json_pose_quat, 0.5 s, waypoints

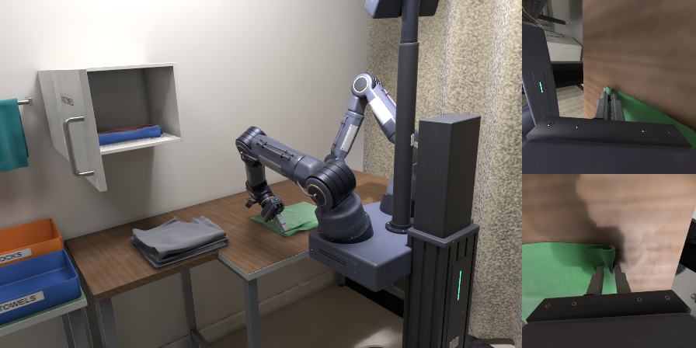R 388 -123 21, 5 0 -100, -100 -6 -5, 20. L 408 110 23, -75 -2 -66, 66 1 -75, 4. Base. Camera -718 958 665, 80 -53 -28, -57 -82 -6
{"right": {"position": [0.388, -0.123, 0.021], "rotation": [0.020, -0.727, 0.686, -0.018], "gripper": 0.020}, "left": {"position": [0.408, 0.110, 0.023], "rotation": [0.290, -0.636, -0.651, 0.297], "gripper": 0.004}, "base": [0.000, 0.000, 0.000]}

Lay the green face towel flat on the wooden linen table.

{"right": {"position": [0.380, -0.123, 0.022], "rotation": [0.018, -0.726, 0.688, -0.017]}, "left": {"position": [0.398, 0.110, 0.024], "gripper": 0.000}}
